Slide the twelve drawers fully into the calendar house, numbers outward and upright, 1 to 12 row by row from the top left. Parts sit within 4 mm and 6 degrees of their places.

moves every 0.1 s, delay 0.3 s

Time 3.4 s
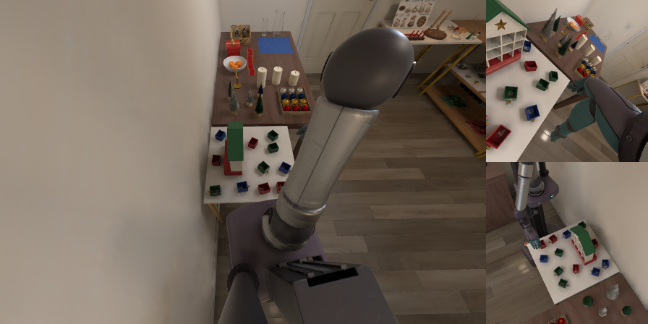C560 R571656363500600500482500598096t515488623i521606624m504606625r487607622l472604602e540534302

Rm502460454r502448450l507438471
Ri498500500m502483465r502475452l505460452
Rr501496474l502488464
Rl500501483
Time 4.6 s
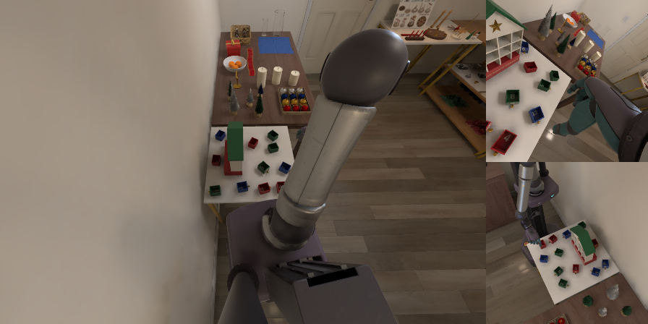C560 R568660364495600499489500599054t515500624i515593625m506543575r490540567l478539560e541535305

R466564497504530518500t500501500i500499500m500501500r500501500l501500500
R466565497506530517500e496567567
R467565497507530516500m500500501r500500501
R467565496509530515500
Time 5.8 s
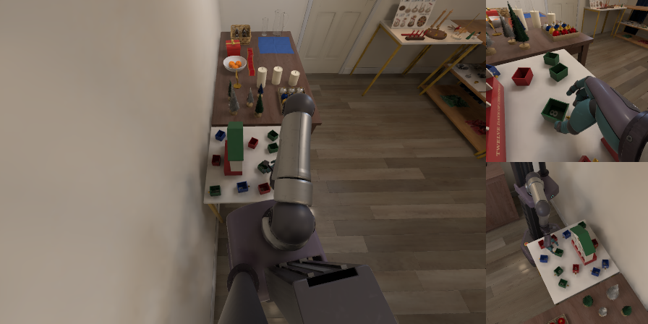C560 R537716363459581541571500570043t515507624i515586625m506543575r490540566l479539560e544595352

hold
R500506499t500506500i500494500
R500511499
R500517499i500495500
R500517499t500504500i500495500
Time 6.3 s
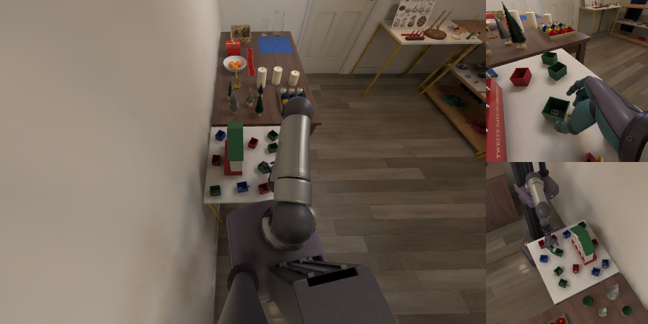C560 R536718363460580545574500567043t515507624i515586625m506543575r490540566l479539560e545599352

R501514499i500495500
R501509499t500503500i500495500
R501505500t500504500i499500500
Rt500505500i500495500m500500499r500500499
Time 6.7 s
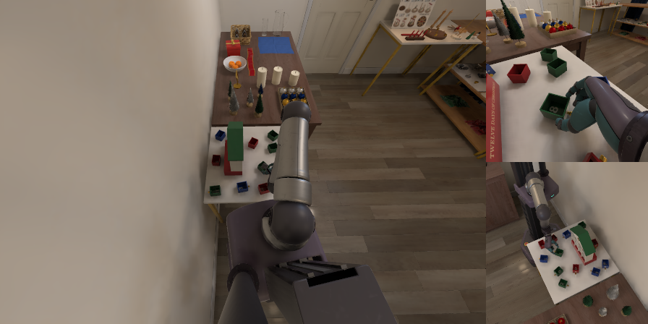C560 R536723363460580545574500567033t515514624i515579625m506543575r490540566l479539560e545603353

Rt500512498i501489498m500500497r500500497l500500498
R500500499t501516497i502482497
Rm500500497r500500497l501500497
R499498500500499500500t501518497i502482496m500500497r500500497
R498489506501493501500m500500497r500500497l501501497
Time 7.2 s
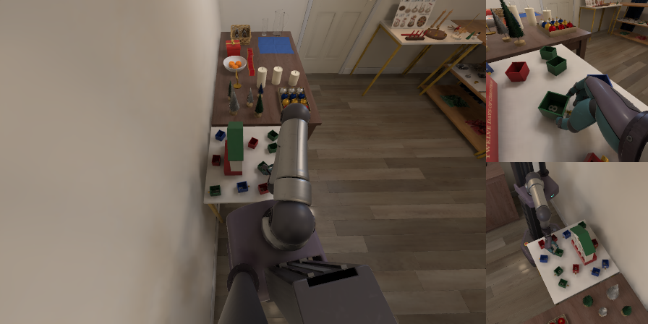C560 R536725363460580545574500567029t515516624i515576625m506544573r490540565l479539558e545606353

R497478515501486502500m500500497r500500497
R493468531502478503500e499457493
R489464545502473504500i502483497m500500497r500500497l500500498e499450490
R484463556503469504500e500452488
R482464561502468504500m500500497r500501498l500500498e503458487
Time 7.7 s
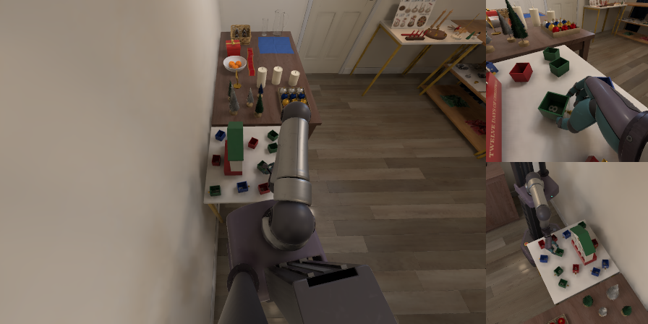C560 R536723365456579543570500571029t515516624i515575625m506544569r490540561l479540555e545603353

R480466564502467504500e506468488
R478468565501467504500e506479491
R476471564501467504500m500501498r499501499l500501499e504491496
R473474562501468504500e499502501
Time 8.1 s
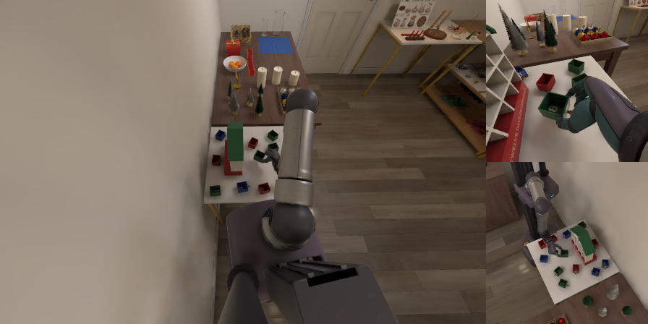C560 R530711381441576528544501590029t515516624i516575625m506544565r491540558l479540553e545588350

R471479551500471504500
R471485537500475503500r500501499l500501499
R479491520499484502500
R488495509500491501500
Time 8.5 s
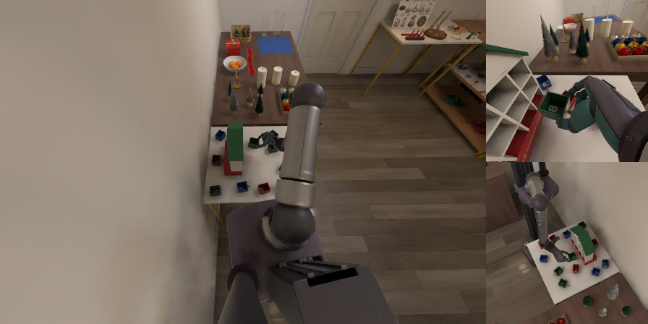C560 R522702401431572506509501600029t515516624i516575625m506544563r490541557l479541551e546583348

hold
hold
hold
hold
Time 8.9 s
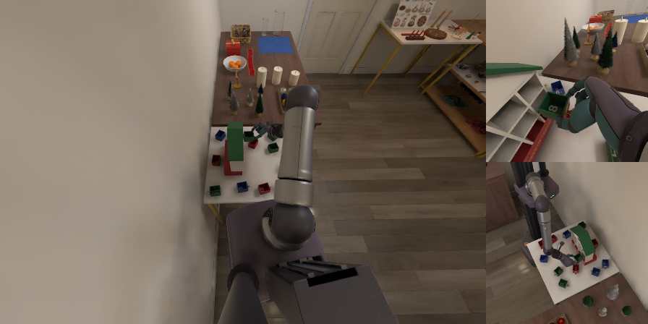C560 R515698410430570490487501599029t515516624i516575625m506545563r490542556l478542551e544586349

hold
hold
R500499498
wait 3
R497499499
R494499500
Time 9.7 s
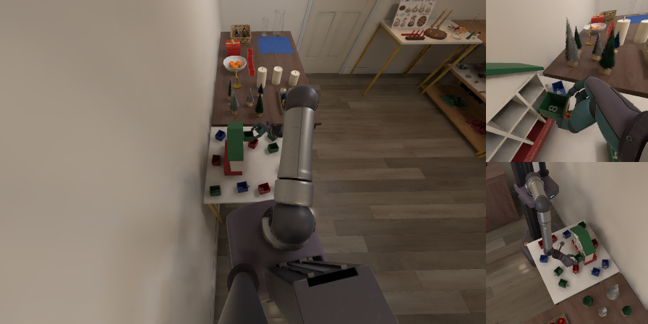C560 R514698410430570490486501599029t515516624i516575625m506545563r490542556l478542551e543586349

R492501501499500500500
R492502502499501499500
R490500501500503498500
R487497497501505495500
R481494493502508492500
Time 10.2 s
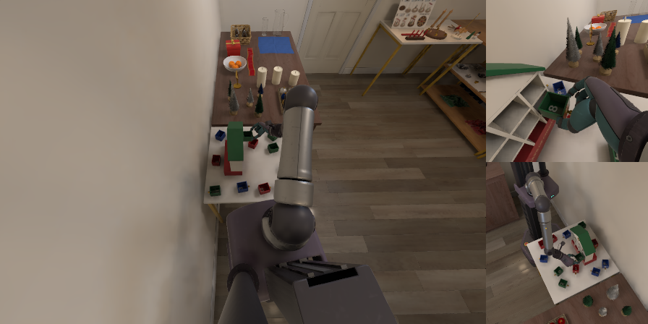C560 R513698410430570489486501599029t515516624i516575625m506545563r490542556l478542551e543586349

R477493491502510491500
R474494492501508492500
R474496494500506494500
R481498496
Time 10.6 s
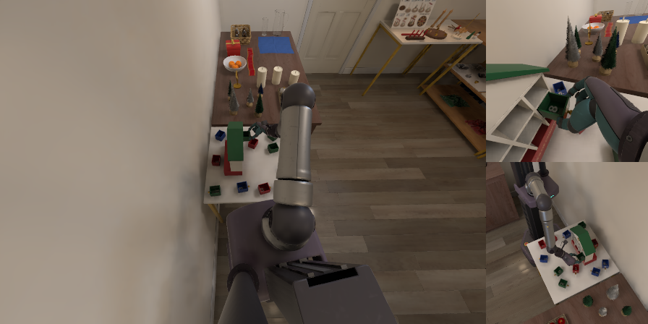C560 R509698410432573493491501600029t514516624i516575625m506545563r490542556l478542551e539583349

hold
hold
hold
hold
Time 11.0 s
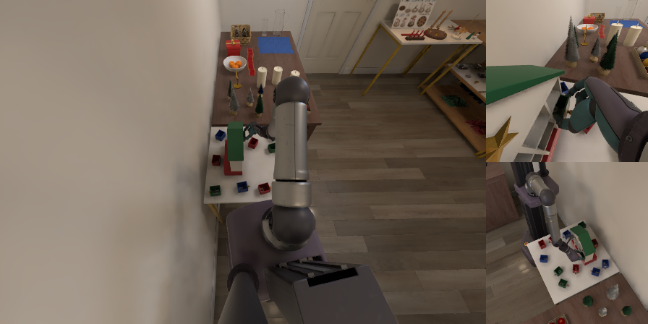C560 R502697409438578498499501600029t515516624i516575625m506545563r490542556l478542551e533577347

Rt501509499i500491499
R501500499t499500500i500499500
Rt500498500i500502500
R502500499t500496500i501504500
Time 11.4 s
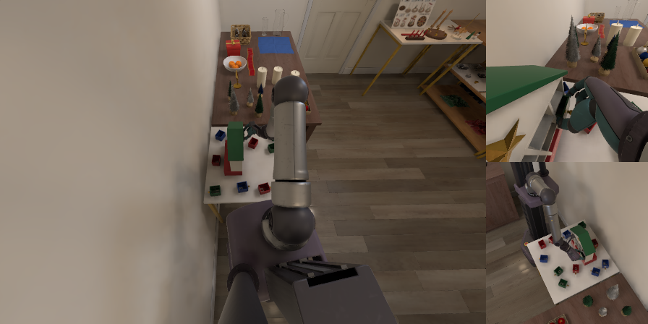C560 R501697409438579499499501600029t515516624i516575625m506545563r490542556l478542551e532577347

R508500498501500501500t500491500i500510500m500499503r500499502l500499501
R514500496501500502500i500509500m500499506r500497503l501498505
R517500488t500495500m500500507r500499506l500499504
R514500480500499503500t501499500m500500506r500500504l500499503
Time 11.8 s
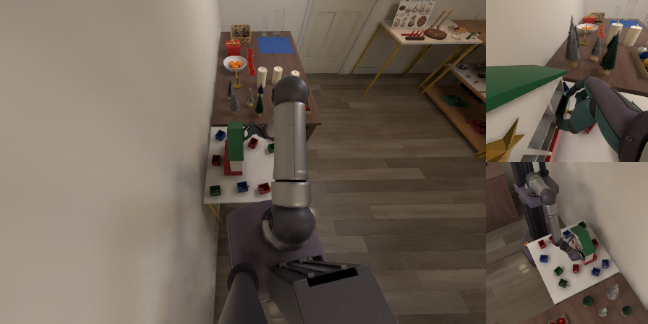C560 R501697409438579499499501600035t514513624i516579626m506545563r490542556l478542551e532577347

R507500477m500500505r500499503l500499504
R499500480i499500500m500500504r500500502l501499504
R488499488r500500502
R480499494501500500500r500500502
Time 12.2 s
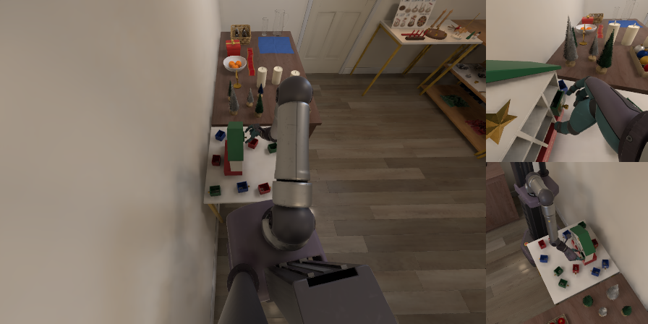C560 R505697405436577499499500600044t515506624i516587626m506544571r490540562l478540555e535577347

R482499498r500500502l500500501
hold
Rr500501501
hold
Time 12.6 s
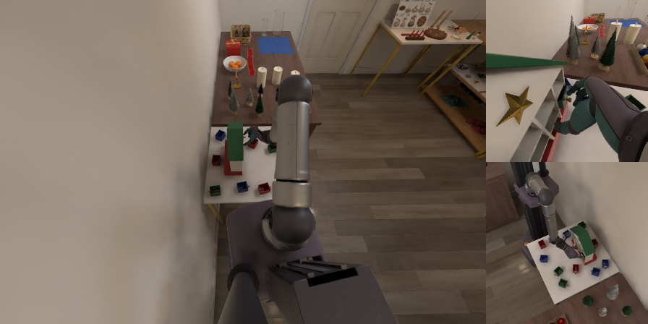C560 R503697401436577499498500600044t515506624i515587626m506544574r490540564l479539559e535576346

hold
R510500497500502500500
R521502494500505500500
R535504487500508499500
R544507482500510499500
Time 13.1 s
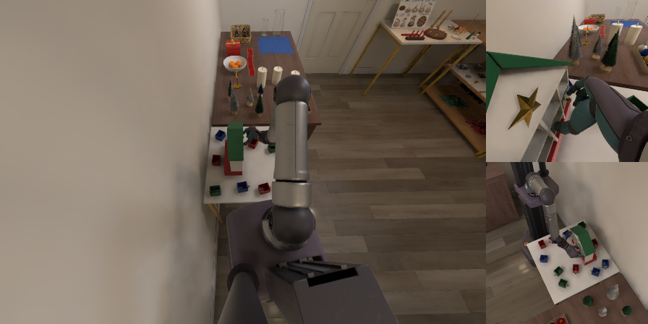C560 R500697401436577499499500600044t515506624i515587626m506544574r490540566l478539559e533576346

R552509476500512499500
R556512472500513499500
R559513469500513499500
R560514467500513499500e526511501
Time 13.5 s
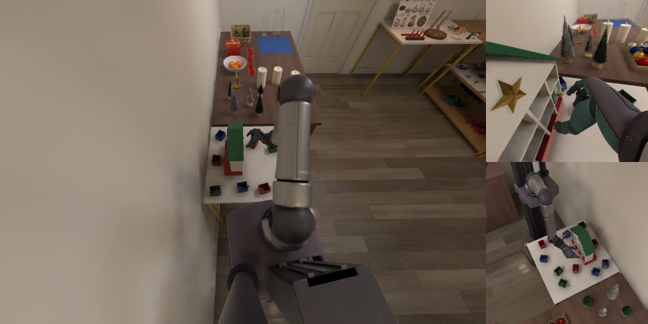C560 R509698398437577504506500600044t515506624i515587626m506544574r490540566l478539559e537576346

R559515466499513499500
R559516465499513499500
R558516465499513499500
R558516465500513499500
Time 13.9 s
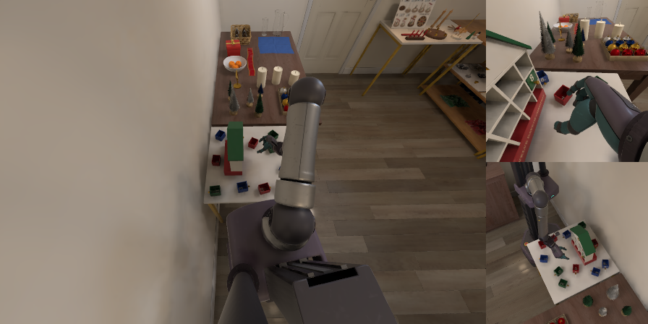C560 R527702390438578513520500598044t515506624i515587626m506544574r490540566l478539559e545578346

R557517465500513499500
R556518466500512499500
R553518467500512499500
R548518470499512499500e529523494
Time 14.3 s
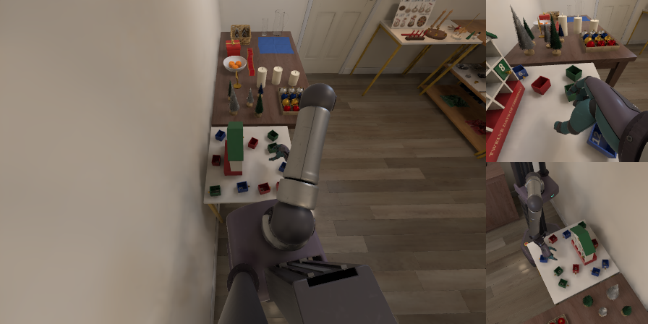C560 R546708379442579521534500594044t515506624i515587626m506544574r490540566l478539559e555583346

R540518474499511499500e524522495
R530517480499509499500e517520497
R518512487500506499500
hold
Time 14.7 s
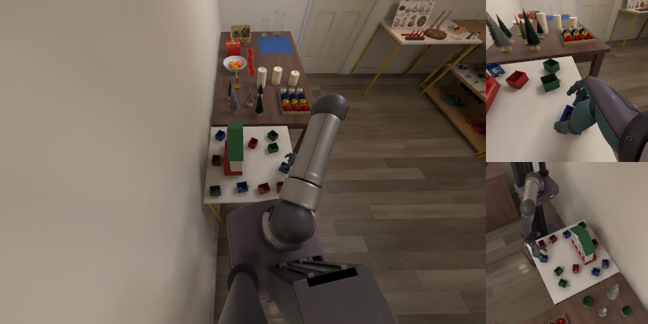C560 R561713370445579528545500589044t515506624i515587626m506544574r490540566l478539559e566590344

hold
R501500499
hold
hold
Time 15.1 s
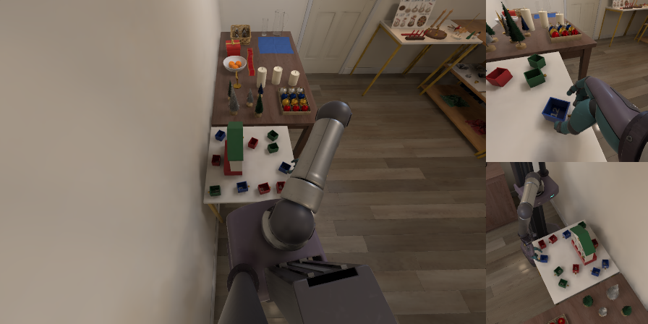C560 R571718364449580532553500585044t515506624i515587626m506544574r490540566l478539559e571595343

R500506500t500505500i501496500
R499512500
R499517500i500496500
R499517499t500504500i500495500
R500514499t500504500
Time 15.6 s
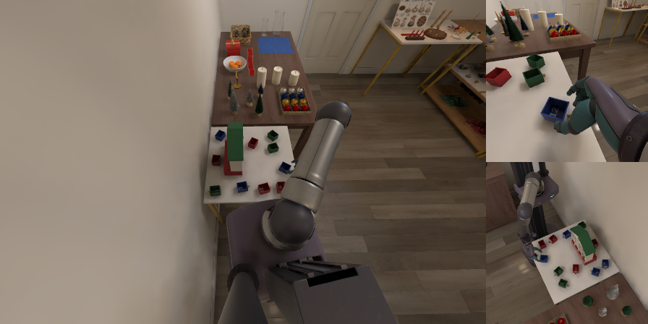C560 R571718364449580532554500584044t515506624i515587626m506544574r490540566l478539559e571596343

R500509499i500495500
R500505499t500503500i500495500
Rt500504500i500495500
Rt499500500i500499500
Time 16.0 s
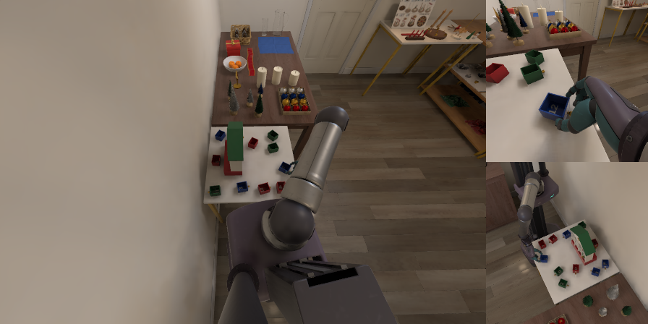C560 R571723364449580532554500584035t515512624i515581626m506544574r490540566l478539559e572601343

Rt500506499i500493499m500500499r500500499l500500499
Rt500513498i501487497m500500497r500500497l501500497
R499498500500499500500t501518497i502483496
R497489502500497501500i502484497m500500497r500500497l501501497
R493478507501493501500t501518497i502483497m500500497r500500497l501501497
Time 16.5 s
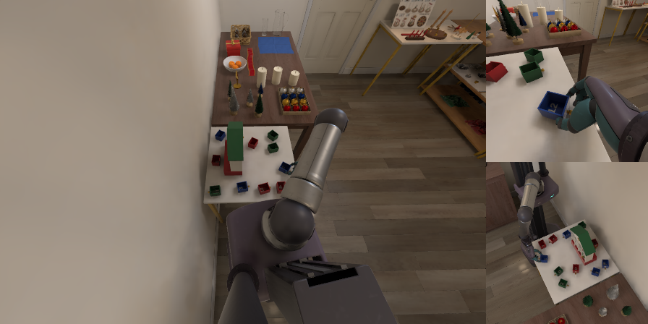C560 R571725364449580532554500584030t515515624i515576625m506544573r490540565l478539559e572602343

R483470516501489502500m500500497
R472468527501486503500m500500497r500500497l500500498
R461472537501484503500
R453477544501483503500m500500497r500501497l500500498
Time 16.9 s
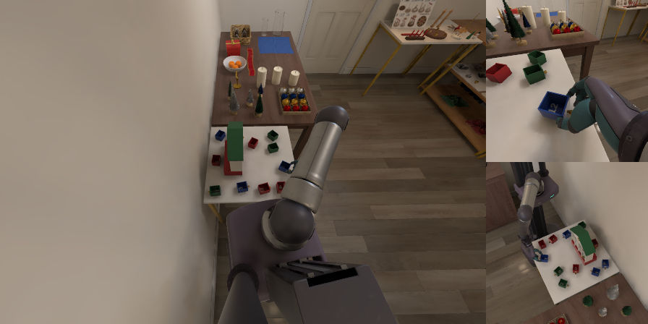C560 R570722365447579530550500587029t515516624i515575625m506544569r490540561l479540555e572600343

R449483547501482503500e468486509
R447488548501482504500m500500497l500501498e468493510
R446492548501482504500m500501498r499501499e468500511
R445495548501482504500
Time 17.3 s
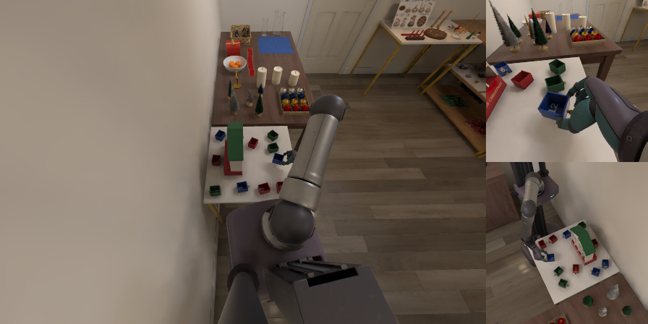C560 R558713377440577521534501594029t515516624i515575625m506544566r491541558l479540553e564591345

R444497548501482504500
R444499547501483504500m500500499r500501499l500501500
R445500545500483503500
R447501540500484503500
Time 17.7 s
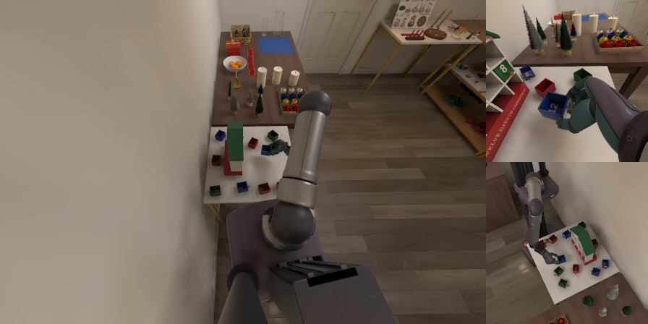C560 R540711392434574509514501599029t515516624i515575625m506545563r490542557l478541551e554590348

R453501532500485503500
R461501522500488503500
R474500512500492502500
hold
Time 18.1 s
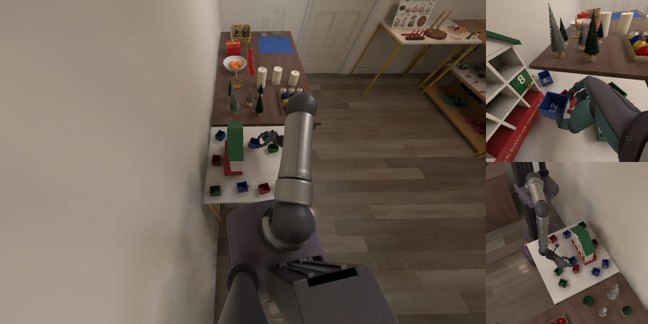C560 R523711406430572496495501600029t515516624i515575625m506545562r490543556l478542551e546594351

R495499501
hold
hold
hold
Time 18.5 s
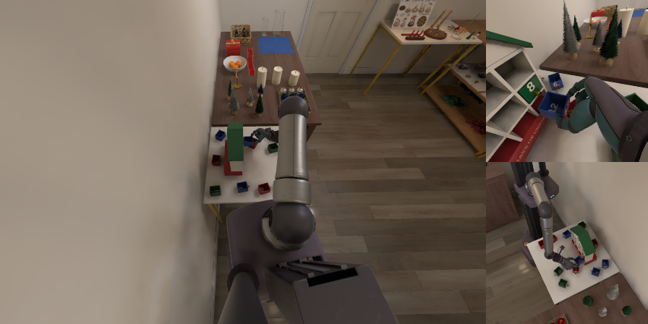C560 R515711410430570489486501599029t515516624i515575625m506545562r490543556l478542551e541599353

R497500499500501500500
R494500499
R492501500500502500500
R492502501
R490500500500503498500
R487497496501505495500
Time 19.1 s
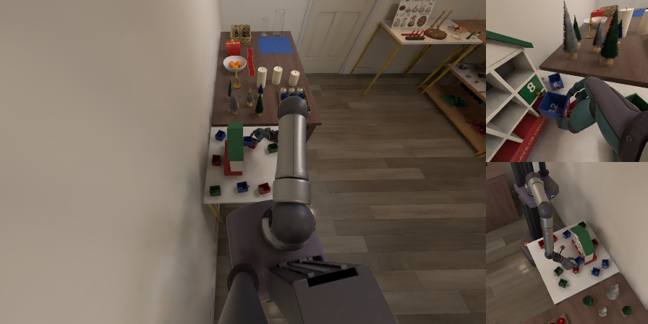C560 R514711411429570490487501599029t515516624i515575625m506545562r490543556l478542551e541599353

R481494493501508492500t503518497
R476493492502510491500
R473494492501508492500
R474496494501506494500
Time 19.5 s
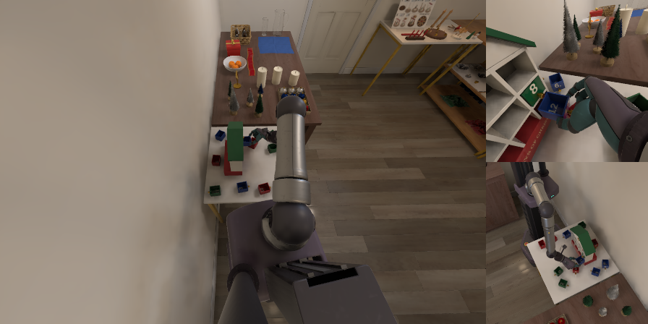C560 R511712411430571492490501599029t514516624i516575625m506545562r490543556l478542551e539597353

R481497496
hold
hold
hold
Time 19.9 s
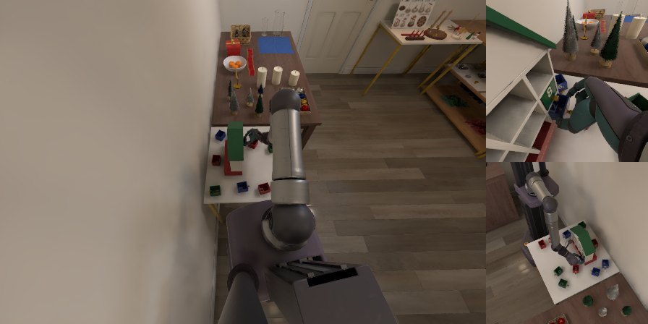C560 R504710409436577499498500600029t516516624i516575625m506545562r490543556l478542551e532590352

hold
Rt500509499i500491499
R500500500t500499500i500499500
Rt500498500i500502500
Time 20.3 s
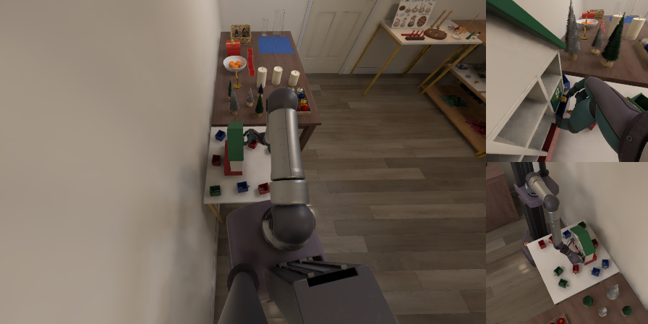C560 R501710409438578500500500600029t516516624i515575625m506545562r490543556l478542551e530589351

R501500499t500496500i501504500
R508500498500499501500t500491500i500511500m500499503r500499502l500499501
R515499495t500493500m500499507r500497503l500500503
R518499488500499502500t499496500m500499508r500498506l500499503
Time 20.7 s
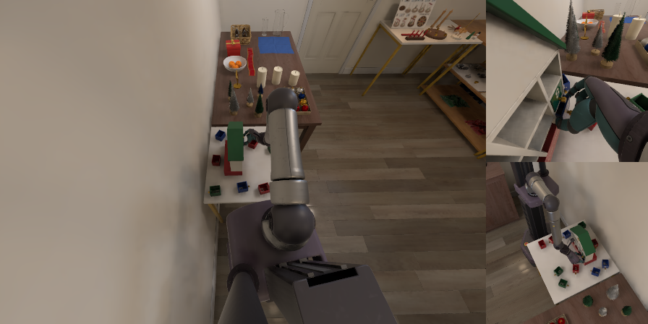C560 R501710409438578500500500600033t516513624i515577625m506545562r490543556l478542551e530589351

R514499481500499502500i500501500m500500506r500499504l501498506
R506499478m500500505r500500503
R499499480r500500502l500500503
R488499487r500500502l500500502
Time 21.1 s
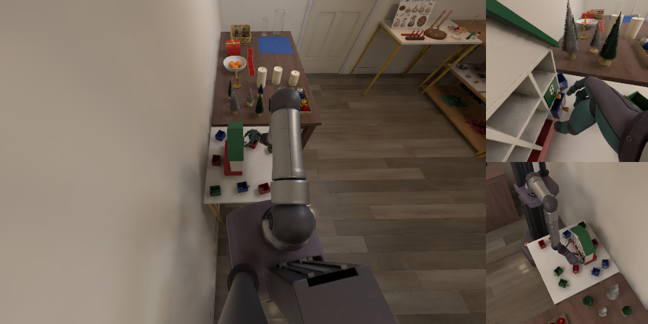C560 R504710407437577499499500600044t515506624i515587625m506543570r490540561l478541554e532590351

R481500494r500500502
R482500498r500500502
Rr500500502
hold
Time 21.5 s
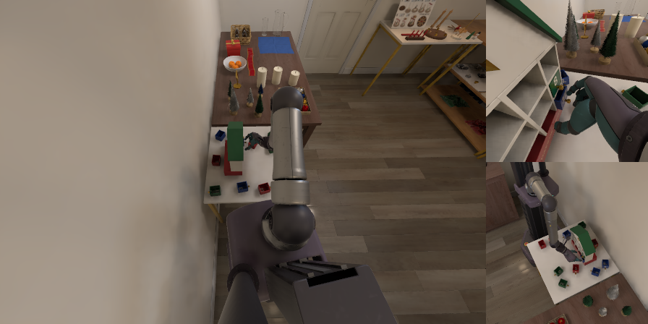C560 R504710402436577499499500600044t515506624i515587625m506543574r490540563l478540558e533588351

hold
hold
R513500500500498500500
R527500502500496500500
